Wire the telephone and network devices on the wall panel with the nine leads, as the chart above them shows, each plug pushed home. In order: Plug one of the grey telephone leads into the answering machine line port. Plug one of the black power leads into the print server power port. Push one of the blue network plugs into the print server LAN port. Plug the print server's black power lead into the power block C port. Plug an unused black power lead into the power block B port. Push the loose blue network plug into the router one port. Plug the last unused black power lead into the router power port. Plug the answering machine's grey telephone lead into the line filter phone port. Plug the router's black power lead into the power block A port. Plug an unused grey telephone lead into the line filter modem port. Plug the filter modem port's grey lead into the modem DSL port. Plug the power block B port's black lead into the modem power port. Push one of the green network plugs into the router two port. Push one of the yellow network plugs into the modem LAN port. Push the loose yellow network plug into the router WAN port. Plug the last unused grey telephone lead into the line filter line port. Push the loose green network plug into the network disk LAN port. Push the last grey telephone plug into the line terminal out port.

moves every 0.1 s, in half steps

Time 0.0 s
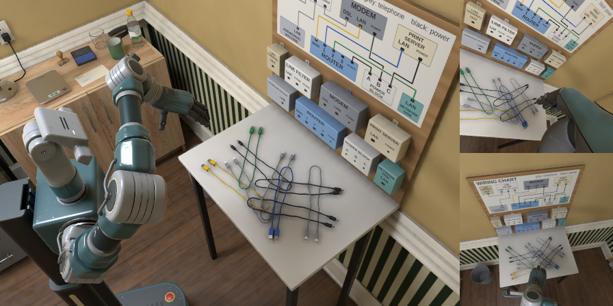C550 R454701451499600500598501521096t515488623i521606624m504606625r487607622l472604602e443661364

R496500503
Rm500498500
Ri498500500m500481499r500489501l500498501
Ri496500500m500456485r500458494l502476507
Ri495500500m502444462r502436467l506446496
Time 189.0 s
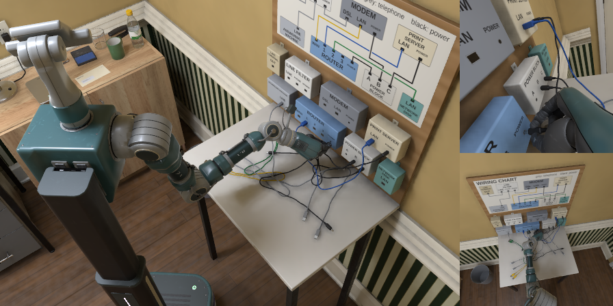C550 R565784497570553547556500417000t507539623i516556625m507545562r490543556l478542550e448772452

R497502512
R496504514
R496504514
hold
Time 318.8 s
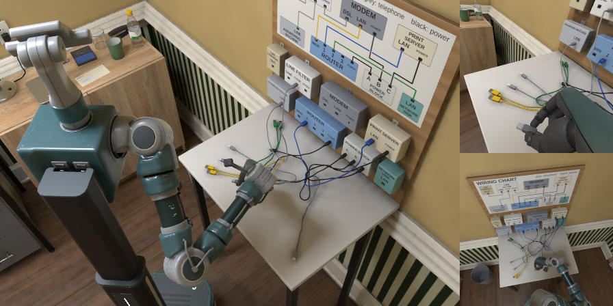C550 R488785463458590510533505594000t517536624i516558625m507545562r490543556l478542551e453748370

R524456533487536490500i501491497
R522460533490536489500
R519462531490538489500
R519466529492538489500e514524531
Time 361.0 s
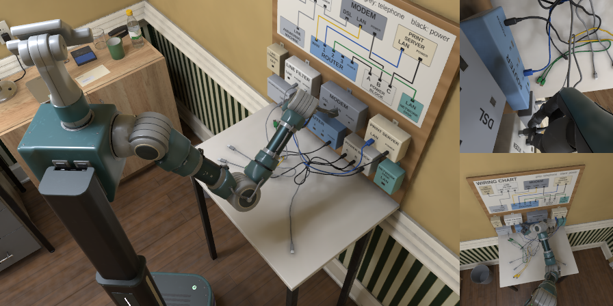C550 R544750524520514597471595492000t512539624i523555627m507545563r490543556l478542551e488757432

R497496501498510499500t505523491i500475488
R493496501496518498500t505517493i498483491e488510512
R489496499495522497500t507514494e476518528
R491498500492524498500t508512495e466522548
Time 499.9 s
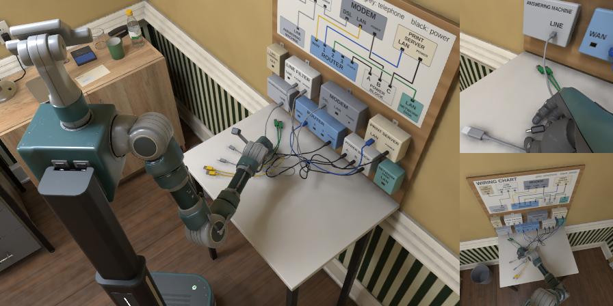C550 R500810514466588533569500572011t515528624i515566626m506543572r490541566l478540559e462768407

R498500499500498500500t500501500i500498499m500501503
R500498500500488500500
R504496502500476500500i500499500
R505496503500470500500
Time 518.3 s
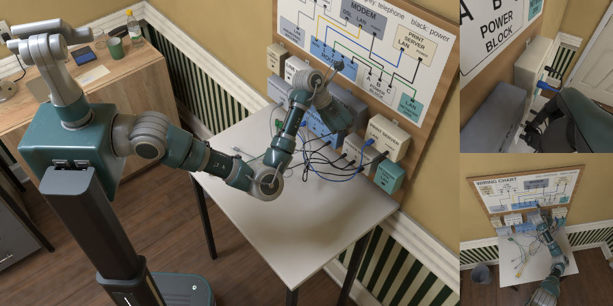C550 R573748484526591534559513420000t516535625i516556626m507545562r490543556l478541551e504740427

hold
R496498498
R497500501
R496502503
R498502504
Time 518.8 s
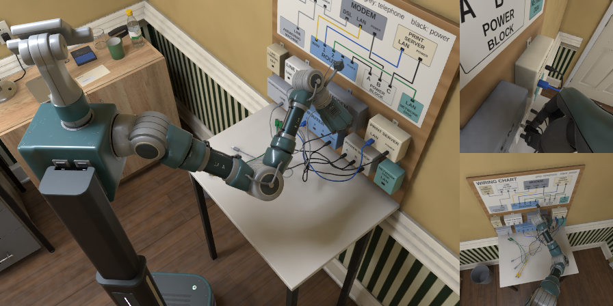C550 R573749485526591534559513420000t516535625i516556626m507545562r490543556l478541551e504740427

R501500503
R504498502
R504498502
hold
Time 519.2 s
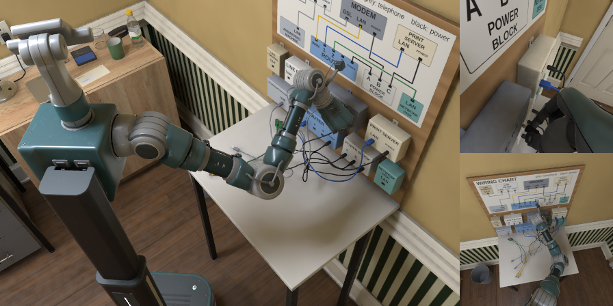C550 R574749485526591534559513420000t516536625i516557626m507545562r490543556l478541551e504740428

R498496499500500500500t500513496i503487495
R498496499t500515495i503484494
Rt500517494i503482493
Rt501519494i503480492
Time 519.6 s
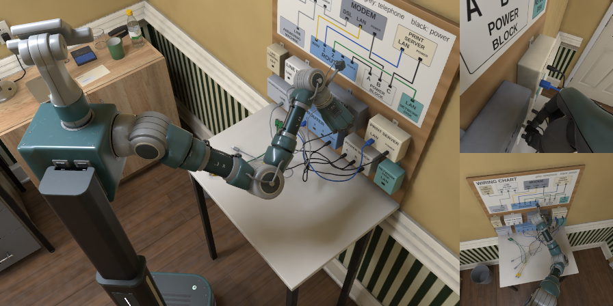C550 R574749485525591534558513420000t516536625i516556626m507545562r490543556l478541551e504740428

R500496500t501522492i504477490
R502494501t501523491i504476489
R504492502t501521492
Rt502521492
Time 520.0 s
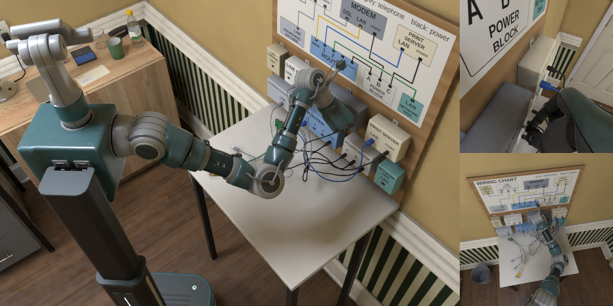C550 R574749485525591533558513420000t514537624i517557626m507545562r490543556l478541551e505739428

hold
hold
R503494504t504521492
hold
R503494504
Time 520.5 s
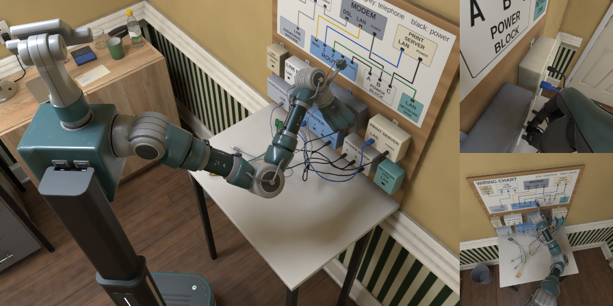C550 R574749485525591533558513420000t514537624i517557626m507545562r490543556l478541551e505739428

R503494504
hold
hold
hold
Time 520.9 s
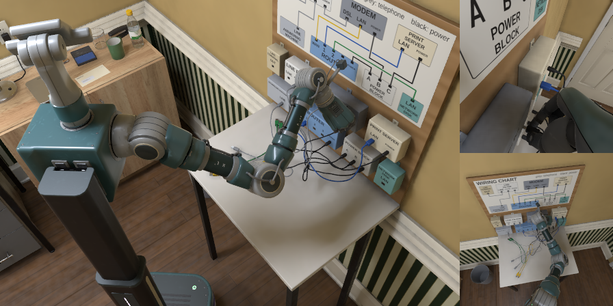C550 R574748485525591533558513420000t514537624i517557626m507545562r490543556l478541551e505739429

hold
Rt506521491
hold
R502494505
R505492509
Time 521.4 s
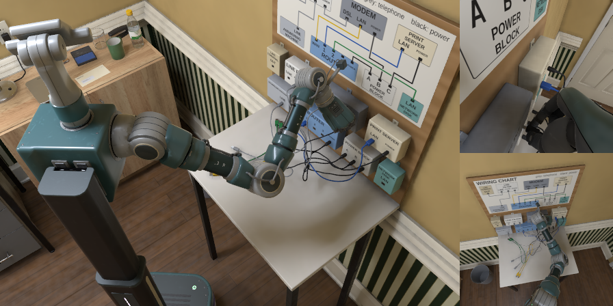C550 R574748485525591533558513420000t515537624i517557626m507545562r490543556l478541551e505739429

hold
hold
hold
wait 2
R505496509
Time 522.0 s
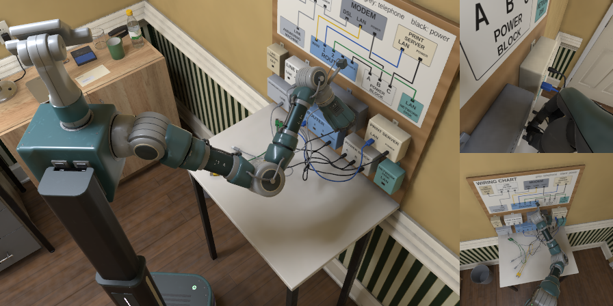C550 R575748486525591533558513420000t515537624i517557626m507545562r490543556l478541551e505738429

R506496510
hold
Rt507521492
hold
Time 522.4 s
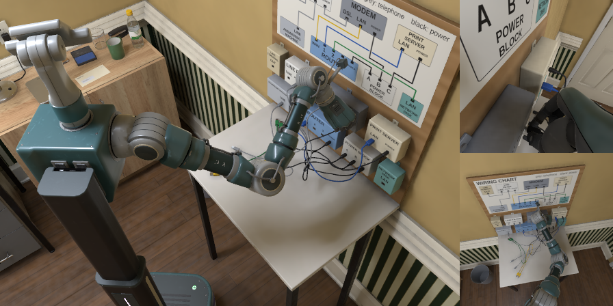C550 R575748486525591533558513420000t514537624i517557626m507545562r490543556l478541551e505738430

hold
R501498503
R496498498502500496500
R496500498508502488500t508522492
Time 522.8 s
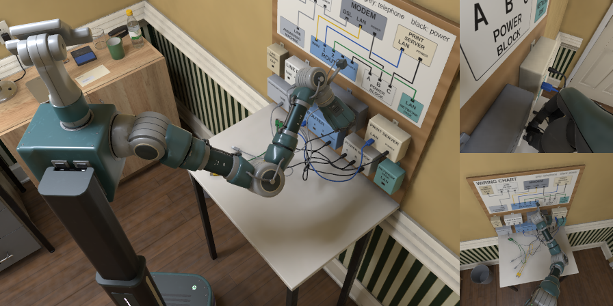C550 R575748486526590534558513420000t515537624i517557626m507545562r490543556l478541551e505739429

R496500500517504479500
R494500499520504472500
R496500500521504470500
R496500498521504470500
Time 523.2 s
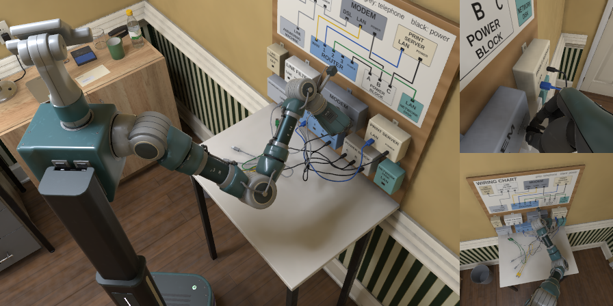C550 R574749486543579544558513420000t516537625i517557626m507545562r490543556l478541551e499746425

R496502498520504472500e469532472
R496502498520504472500
R496500498520504472500
R496500498521504470500
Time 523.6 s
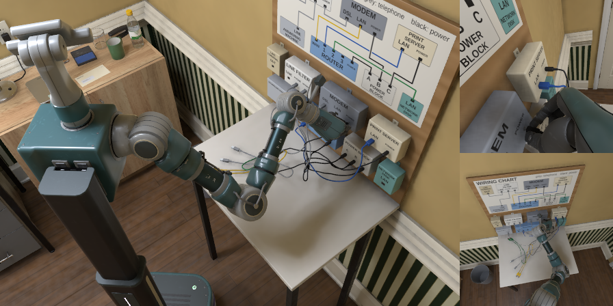C550 R574749486557563552559513420000t517536625i517556626m507545562r490543556l478541551e492753419

R498502499520504472500
R498500499513504482500
R500498500506502492500
R500496500
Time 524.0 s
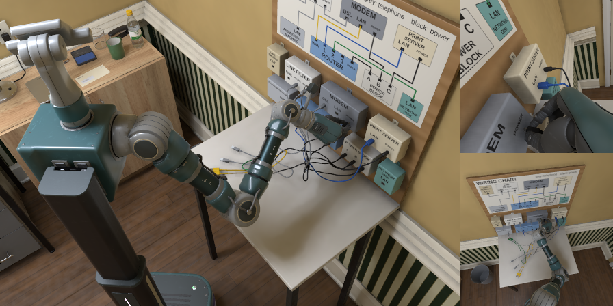C550 R574750486564553556558513420000t517536625i517556626m507545562r490543556l478541551e486757417

hold
Rt505526489i504474487
R501494503t506530487i505470485
R503492504t506530486
R504492506
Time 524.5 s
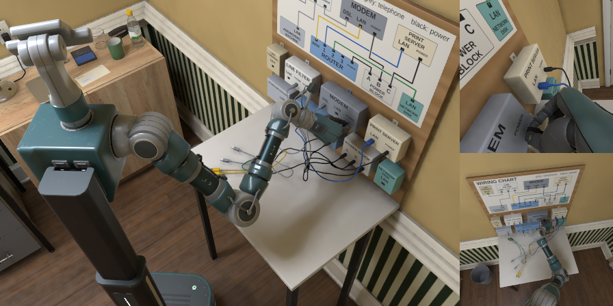C550 R574749486564553556558513420000t516537625i516556626m507545562r490543556l478541551e486757417

R505494509e511492505
R505494509
hold
hold
R506492507
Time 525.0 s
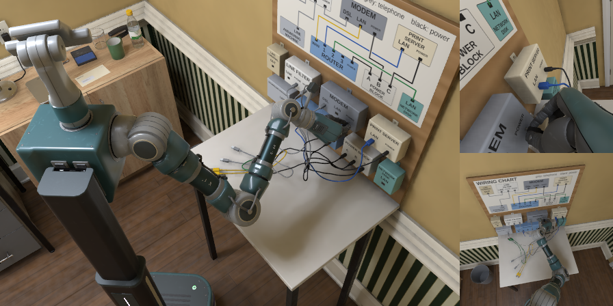C550 R574749486564553555558513420000t516537624i516557626m507545562r490543556l478541551e487757418

R507490508
hold
hold
hold
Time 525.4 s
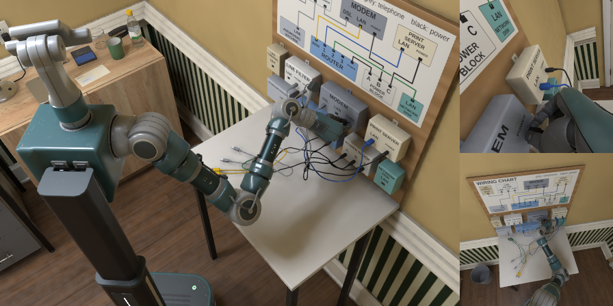C550 R575748486565553555558513420000t517537624i516557626m507545562r490543556l478541551e488756418

hold
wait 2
R505498509
R507500512
hold
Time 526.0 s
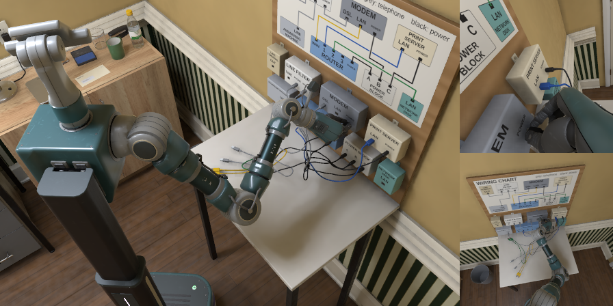C550 R575749486565552555558513420000t517537624i516557626m507545562r490543556l478541551e488756418

Rt505528487i507469484
hold
hold
hold
hold
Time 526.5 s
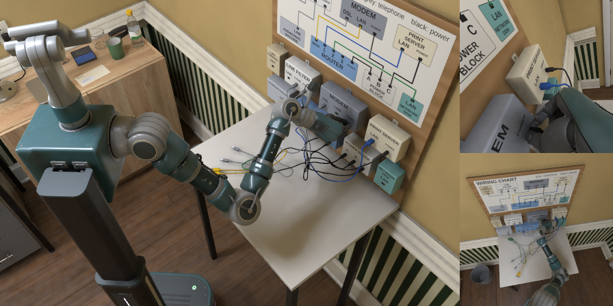C550 R575749486565552555558513420000t517537624i516557626m507545562r490543556l478541551e488756418

R508500511
R510500511
R510500511
Rt502530486i506469484
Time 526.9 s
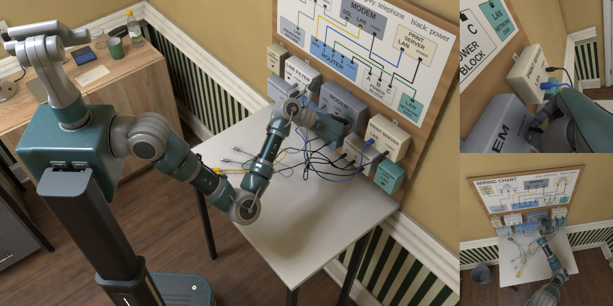C550 R575749486565552556558513420000t517537624i516557626m507545562r490543556l478541551e488756418

hold
hold
R510500511
R514500513
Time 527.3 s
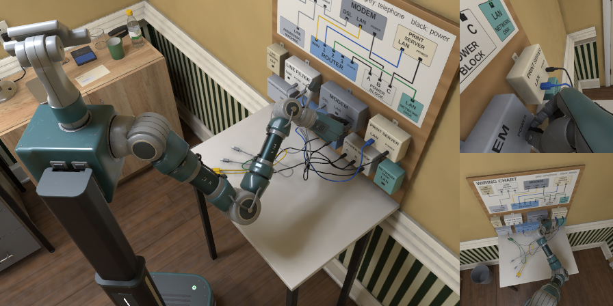C550 R575749486565552555558513420000t516537624i516557626m507545562r490543556l478541551e488756419

hold
hold
R503500504
R493500497
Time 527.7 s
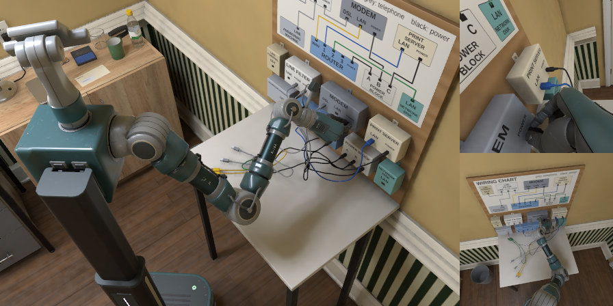C550 R575749486565552556558513420000t516537624i516557626m507545562r490543556l478541551e488756419

R492498494
R489498495
Rt501527488i505472486
Rt501525490i505474488
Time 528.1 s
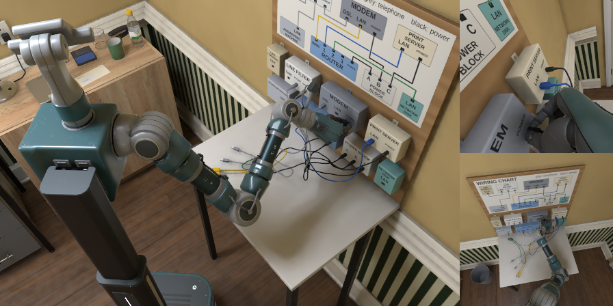C550 R575749486565552556558513420000t517537624i516557626m507545562r490543556l478541551e487757418

Rt501527488i505472486
Rt501530486i506469484
Rt502532484i507468483
R493496497t502534483i507467481
Ri507466481
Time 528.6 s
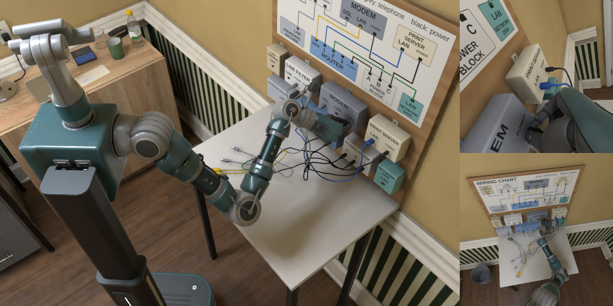C550 R575749486565552556558513420000t517537624i516557626m507545562r490543556l478541551e487757417

R495494497
R496496500
hold
hold
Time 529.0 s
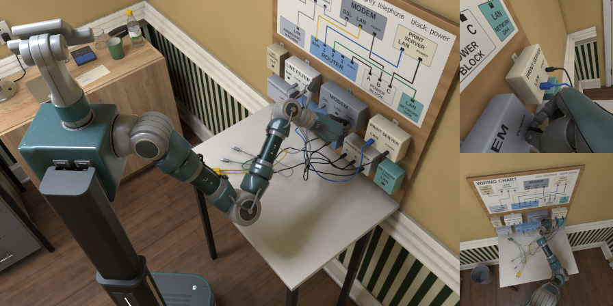C550 R575749486565552556558513420000t517537624i516556626m507545562r490543556l478541551e487757418

R498494499
R500492500
hold
hold
